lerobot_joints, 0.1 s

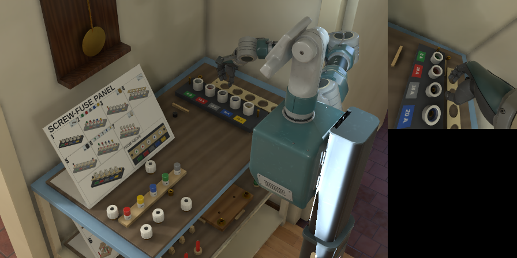R joints 68 77 -80 102 51 -58 61, 541 -407 107, -1 1 -100, 91 -40 -1, 32, tips 15 23 124, 24 71 125, 7 70 125, -10 40 66, -22 39 59. Torso joints 679. Base. Camera -354 931 1309, 46 -58 -67, -79 -62 0
{"j1.pos": 67.7, "j2.pos": 77.4, "j3.pos": -80.3, "j4.pos": 102.5, "j5.pos": 50.5, "j6.pos": -57.9, "j7.pos": 61.4, "grip.pos": 34, "thumb_x.pos": 14.5, "thumb_y.pos": 23.0, "thumb_z.pos": 124.0, "index_x.pos": 23.6, "index_y.pos": 70.6, "index_z.pos": 125.4, "middle_x.pos": 6.5, "middle_y.pos": 70.4, "middle_z.pos": 125.4, "ring_x.pos": -9.9, "ring_y.pos": 40.4, "ring_z.pos": 65.7, "little_x.pos": -21.7, "little_y.pos": 39.5, "little_z.pos": 59.2, "t1.pos": 679.3, "forward.pos": 0.0, "left.pos": 0.0, "turn_left.pos": 0.0}

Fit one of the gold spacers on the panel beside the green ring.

{"j1.pos": 68.7, "j2.pos": 70.5, "j3.pos": -79.3, "j4.pos": 87.3, "j5.pos": 59.9, "j6.pos": -49.7, "j7.pos": 40.9, "grip.pos": 33, "thumb_x.pos": 14.5, "thumb_y.pos": 24.0, "thumb_z.pos": 124.0, "index_x.pos": 23.6, "index_y.pos": 69.6, "index_z.pos": 125.4, "middle_x.pos": 6.5, "middle_y.pos": 70.5, "middle_z.pos": 125.4, "ring_x.pos": -9.9, "ring_y.pos": 40.2, "ring_z.pos": 65.1, "little_x.pos": -21.6, "little_y.pos": 39.5, "little_z.pos": 59.3, "t1.pos": 679.4, "forward.pos": -0.1, "left.pos": -0.1, "turn_left.pos": 0.0}
